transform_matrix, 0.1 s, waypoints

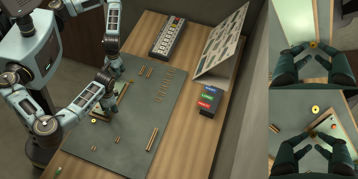R 418 -107 67, 0 0 -100, -68 73 0, 23, tips 18 -20 131, 19 19 131, -19 11 128, -19 -11 127. L 380 114 66, 0 0 -100, -96 29 0, 23, tips 18 19 131, 19 -20 131, -19 -12 128, -19 12 128. Base. Camera 716 -782 1199, -15 58 -80, 97 25 0
right matrix: -0.734 -0.679 0.000 0.418 -0.679 0.734 0.001 -0.107 -0.001 0.001 -1.000 0.067; gripper: 0.023; thumb: 0.018 -0.020 0.131; index: 0.019 0.019 0.131; middle: -0.019 0.011 0.128; ring: -0.019 -0.011 0.127
left matrix: -0.286 -0.958 -0.002 0.380 -0.958 0.286 0.001 0.114 0.000 0.002 -1.000 0.066; gripper: 0.023; thumb: 0.018 0.019 0.131; index: 0.019 -0.020 0.131; middle: -0.019 -0.012 0.128; ring: -0.019 0.012 0.128
base: 0.000 0.000 0.000

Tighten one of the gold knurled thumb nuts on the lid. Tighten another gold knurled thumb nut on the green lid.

right matrix: 0.017 -1.000 -0.003 0.404 -1.000 -0.017 -0.002 -0.100 0.002 0.003 -1.000 0.067; gripper: 0.024; thumb: 0.018 -0.019 0.131; index: 0.019 0.021 0.131; middle: -0.019 0.019 0.131; ring: -0.019 -0.019 0.131
left matrix: 0.483 -0.875 -0.003 0.366 -0.875 -0.483 0.000 0.113 -0.001 0.003 -1.000 0.066; thumb: 0.018 0.020 0.131; middle: -0.019 -0.019 0.131; ring: -0.019 0.019 0.130
base: 0.000 0.000 0.001
